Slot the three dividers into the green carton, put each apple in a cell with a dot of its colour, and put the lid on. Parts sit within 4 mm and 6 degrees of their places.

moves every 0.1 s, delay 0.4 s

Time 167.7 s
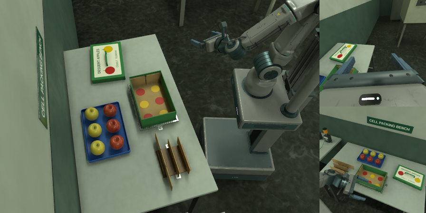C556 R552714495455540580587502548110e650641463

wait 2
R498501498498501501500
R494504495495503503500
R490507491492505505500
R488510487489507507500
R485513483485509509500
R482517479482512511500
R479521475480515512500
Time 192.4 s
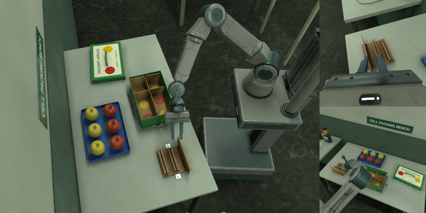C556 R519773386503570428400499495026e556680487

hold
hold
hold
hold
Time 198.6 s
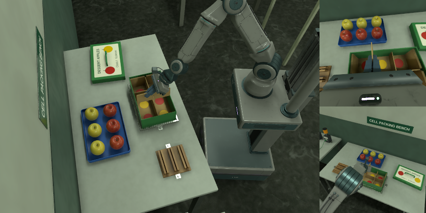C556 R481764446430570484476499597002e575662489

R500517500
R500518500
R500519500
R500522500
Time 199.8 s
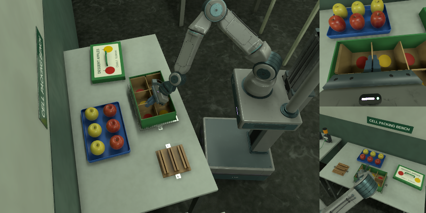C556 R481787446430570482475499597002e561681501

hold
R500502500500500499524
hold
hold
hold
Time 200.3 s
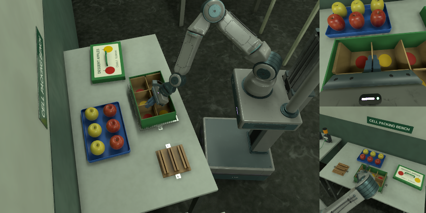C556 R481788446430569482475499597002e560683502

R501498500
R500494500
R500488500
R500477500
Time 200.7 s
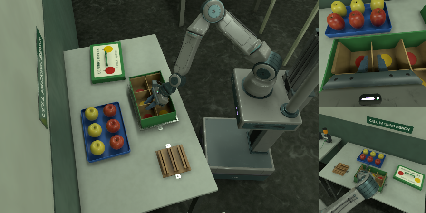C556 R481789446430569482475500597026e560683502

R501467500
R501465499501499499500
R501470499501498497500
R501479498502496494500
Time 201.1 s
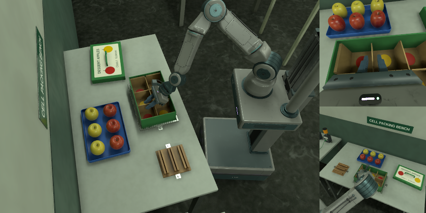C556 R481786446430569482475500597026e561681501

R501488496503494491540
R501496495504493490540
R501499494503493491535
R501500495503494491500e503495445
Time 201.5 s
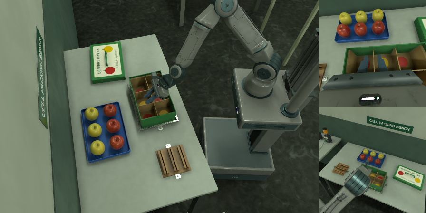C556 R481772446432571482473499596026e570668493

R501502497505493490500e499502451
R502504497507491488500
R502505496508490487500
R503504497508490487500
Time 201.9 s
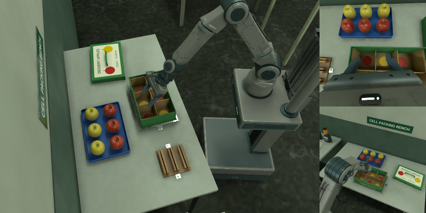C556 R481769443444580479464500593078e574659469

R503504497508490487500
R502504496509491488500
R502504496509491488500
R502503496509490488500
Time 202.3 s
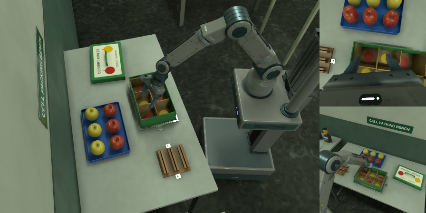C556 R482770441462590480452499588078e572661451

R502503497509490489500
R501503497509492491500
R501501498507494494500
R501500499504496496500
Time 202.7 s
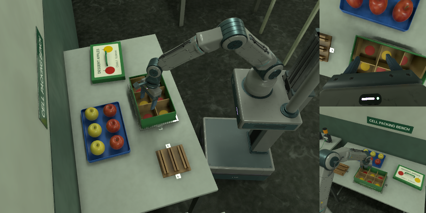C556 R483772440483598488440499580078e568667442

R501500500502498498500
hold
hold
hold
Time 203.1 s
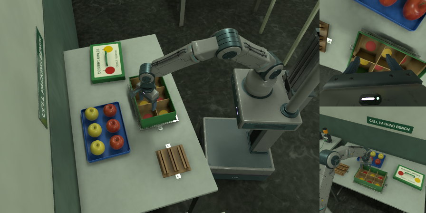C556 R484772438497600499430499572078e563673437

B501500501
B508500505
B520500514
B534501525
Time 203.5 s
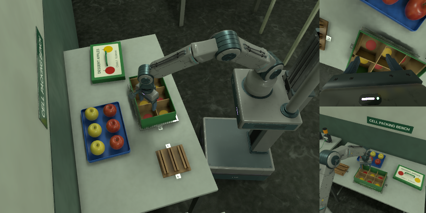C556 R484772438499600501429499570078e563674436

R498502499 B547502534
B555502539
R499501499 B559502540
B559502540
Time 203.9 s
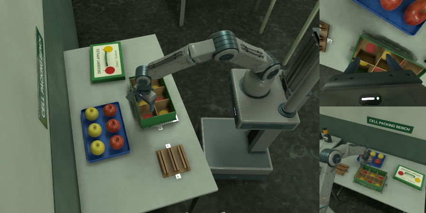C556 R479772435499600501427499569078e560674435

B555502539
B547502534
B537501525
B524501515
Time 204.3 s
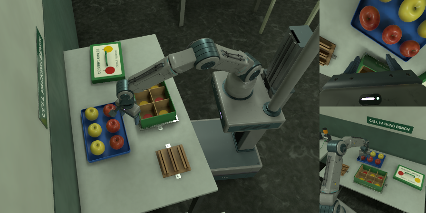C556 R459773415499600501420499559078e541674426

R500499502
hold
hold
hold
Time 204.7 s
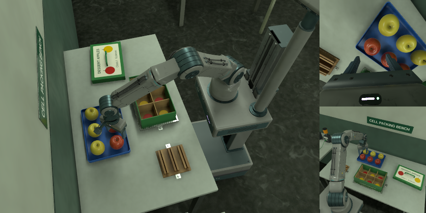C556 R445773397499600501414499551078e524674415

hold
hold
hold
hold
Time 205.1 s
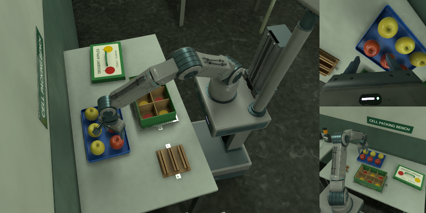C556 R445772397499600501414499551078e522674414

R500504499
R500509498
R500517496
R500522496
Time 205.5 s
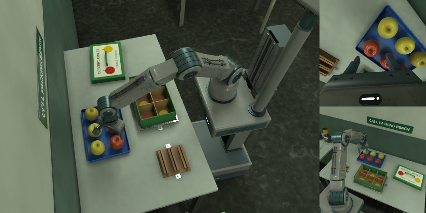C556 R445773397499600501414499551078e522674414

R500523496
R500522498
R500519499
R500516500
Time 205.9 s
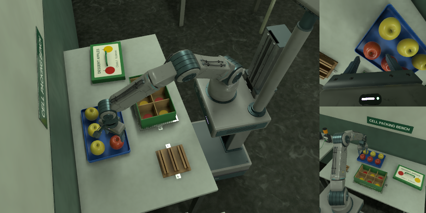C556 R445778396499600501414499551078e521676413

R500510500
R500506500
R500503500
hold
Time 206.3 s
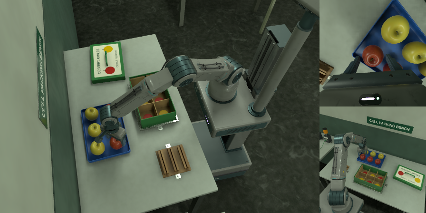C556 R445788395499600501414499551078e518682411

hold
R500500501500500500492
hold
hold
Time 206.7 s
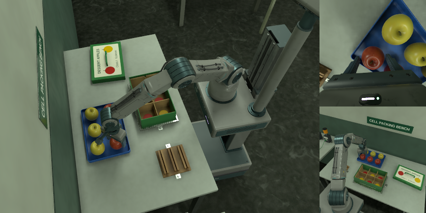C556 R445790395499600501414499551078e517683411

hold
hold
R500499500500500500492
hold
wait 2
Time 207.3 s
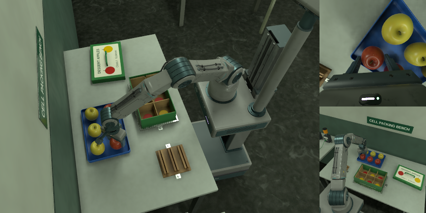C556 R445790395499600501414499551070e517683411

R500499500500500500492
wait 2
R500500500
R500499500
R500492500
R500483500
R500470500
R501460501
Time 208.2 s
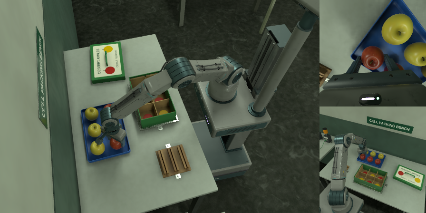C556 R445790395499600501414499551068e517683411

R504458506
R509463511
R515472520
R522481528
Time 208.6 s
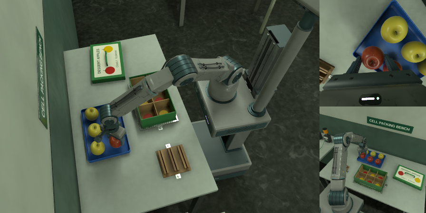C556 R444783395499600501414499551068e519679412

R528491536
R531497541
R532500544
R533499544500501499500
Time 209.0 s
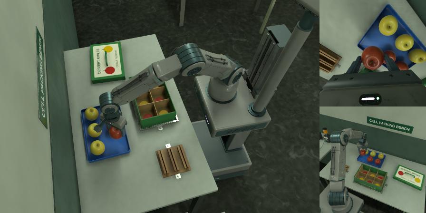C556 R448767400499600501414499551068e526669416

R534499544
R533500543
R533500543
R533499543
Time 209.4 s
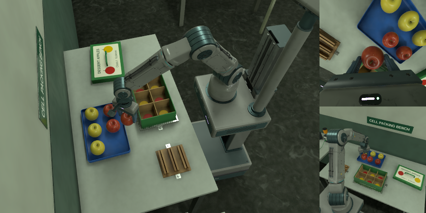C556 R464765419499600500414499551068e538655428

R533499544501501500500
R533500544
R532500541
R529499538
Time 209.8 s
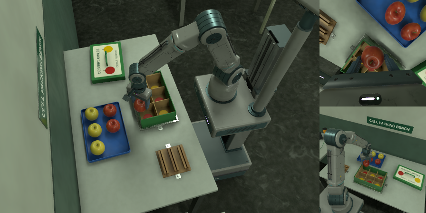C556 R477765435499600500414499552068e545649436

R522499529
R514500518
R506500508
hold
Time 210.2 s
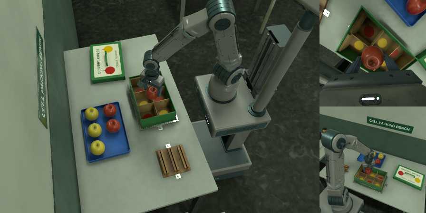C556 R492765454499600501415499553068e554644446

hold
hold
R500504500
R500509499
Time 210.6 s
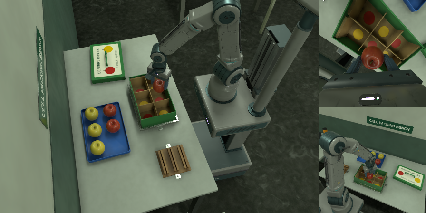C556 R499765463499600501415499553068e558642450

R500516499
R500521498
R500525499499500500500
R500527500
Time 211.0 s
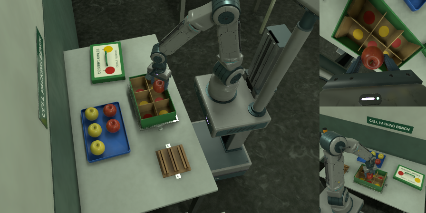C556 R499767463500600501415499553068e558642450

R500527500
R500525500
R500521500
R500517500
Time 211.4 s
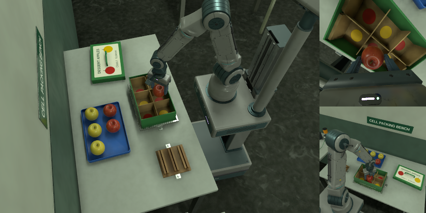C556 R499777462500600500415500552068e549645447

R500511500
R500506500
hold
R500500500500500500510
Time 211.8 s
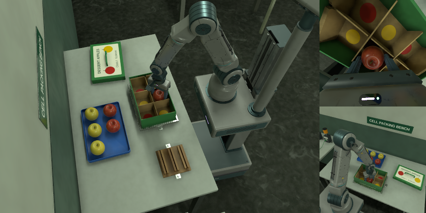C556 R499787462500600500415500552068e538650446

R500500500500500500503
hold
hold
hold
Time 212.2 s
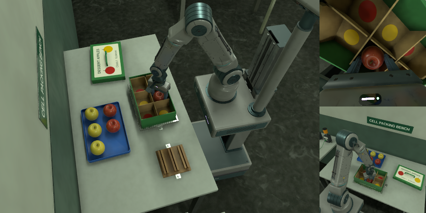C556 R499790462500600500415500552068e535652446

hold
R500493500
R500485500
R501474500
R499465500
R494464496
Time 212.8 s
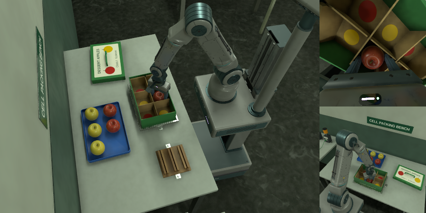C556 R499790462500600500415500552071e535652446

R488470491
R479481484
R470491478500499500507
R462500472
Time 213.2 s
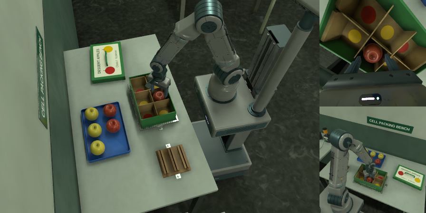C556 R499779462499600500415500552071e545647446

R458504469
R457506468
R458505468
R458505468
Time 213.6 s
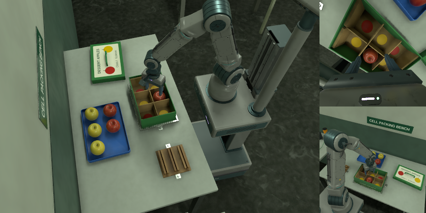C556 R488770454499600500414499552078e546648441

R457506468
R457506468
R457505468500499500500
R459505469
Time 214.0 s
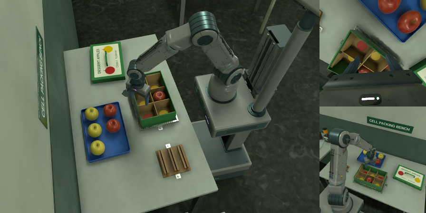C556 R471772442500600500414500552078e536654434

R462505472
R472504479500500501500
R482502487
R492500494
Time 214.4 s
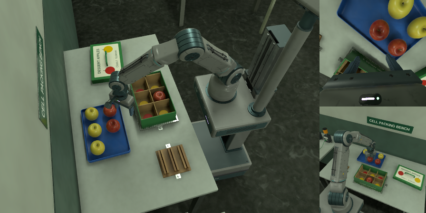C556 R450774427500600501414500551078e522669424

R498500499
hold
hold
hold
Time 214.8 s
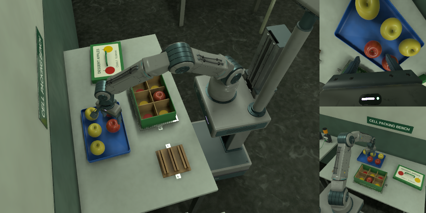C556 R438775419500600501414499551078e516676421

hold
R500500501
hold
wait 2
R501507500
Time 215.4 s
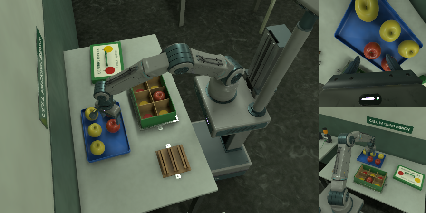C556 R438775419499600501414499551078e516675421

R501514500
R501520500
R500522500
R500521501
R500517500
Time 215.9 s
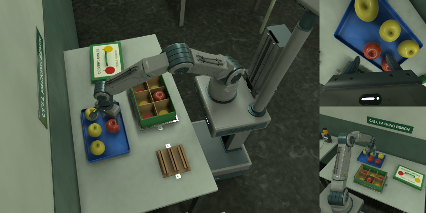C556 R439778419499600501414499551078e516676421

R501512500
R500507500
R500504500
hold
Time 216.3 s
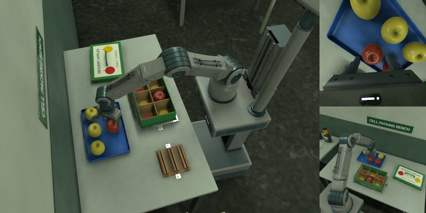C556 R439786419499600501414499551078e513680420

hold
R500499500500500500492
hold
R500500500500500500492
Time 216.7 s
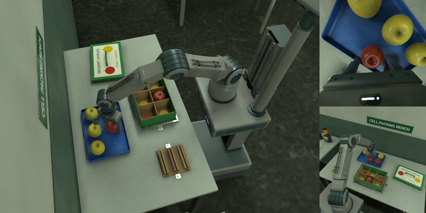C556 R439789419499600501414499551078e512682420

hold
R501500500500500500492
hold
hold
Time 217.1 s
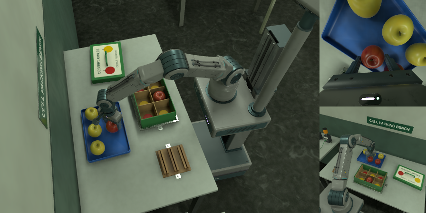C556 R439790419499600501414499551070e512682420

hold
R500493500
R500485500
R500471501
R500460501
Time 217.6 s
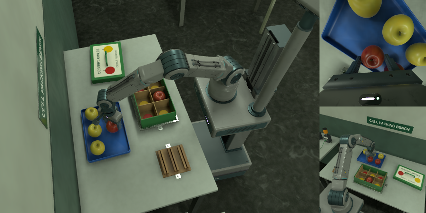C556 R439790419499600501414499551069e512681420

R505458502
R511462504
R520471508
R529480512
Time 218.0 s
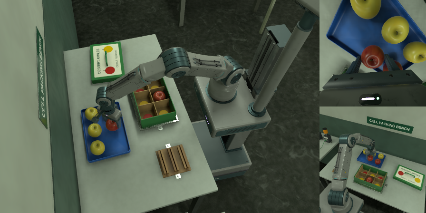C556 R439781419499600501414499551069e516676421

R538490516500499500500
R545496518
R548499519
R549499520
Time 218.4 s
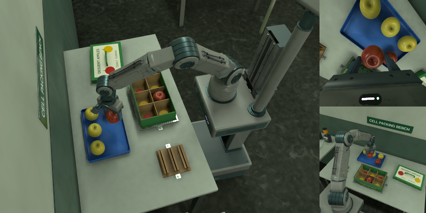C556 R444767421499600501414499551069e523668423

R547500519
R543500517
R532500512
R520499508500499499500
